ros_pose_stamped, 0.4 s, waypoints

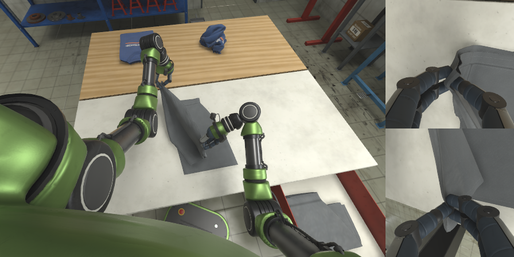R 402 81 982, -26 36 -90, 56 -70 -44, 0, tips 0 -5 145, 12 3 148, -12 4 147. L 651 407 989, -16 25 -96, 51 -81 -29, 0, tips 0 7 146, 12 -5 147, -12 -4 147. Base. Head 20 60. Camera 97 25 1664, 46 17 -87, 34 -94 0
right_pose: {position: {x: 0.4019, y: 0.0811, z: 0.9825}, orientation: {x: -0.920, y: -0.320, z: 0.067, w: 0.216}}
right_gripper: {position: 0.0000}
right_thumb: {thumb_x: 0.0000, thumb_y: -0.0049, thumb_z: 0.1455}
right_index: {index_x: 0.0115, index_y: 0.0033, index_z: 0.1477}
right_middle: {middle_x: -0.0115, middle_y: 0.0044, middle_z: 0.1469}
left_pose: {position: {x: 0.6513, y: 0.4071, z: 0.9893}, orientation: {x: -0.950, y: -0.276, z: 0.041, w: 0.143}}
left_gripper: {position: 0.0000}
left_thumb: {thumb_x: 0.0000, thumb_y: 0.0066, thumb_z: 0.1456}
left_index: {index_x: 0.0115, index_y: -0.0050, index_z: 0.1468}
left_middle: {middle_x: -0.0115, middle_y: -0.0045, middle_z: 0.1474}
base: {forward: 0.0000, left: 0.0000, turn_left: 0.000}
head: {pan: 0.351, tilt: 1.050}

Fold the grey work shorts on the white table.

right_pose: {position: {x: 0.3937, y: 0.0887, z: 0.9978}, orientation: {x: -0.918, y: -0.319, z: 0.070, w: 0.223}}
right_thumb: {thumb_x: 0.0000, thumb_y: 0.0268, thumb_z: 0.1233}
right_index: {index_x: 0.0115, index_y: -0.0245, index_z: 0.1309}
right_middle: {middle_x: -0.0115, middle_y: -0.0207, middle_z: 0.1319}
left_pose: {position: {x: 0.6520, y: 0.4067, z: 0.9900}, orientation: {x: -0.950, y: -0.276, z: 0.037, w: 0.139}}
left_gripper: {position: 0.0003}
left_thumb: {thumb_x: 0.0000, thumb_y: -0.0261, thumb_z: 0.1235}
left_index: {index_x: 0.0115, index_y: 0.0198, index_z: 0.1320}
left_middle: {middle_x: -0.0115, middle_y: 0.0212, middle_z: 0.1317}
base: {forward: -0.0001, left: 0.0001, turn_left: 0.000}
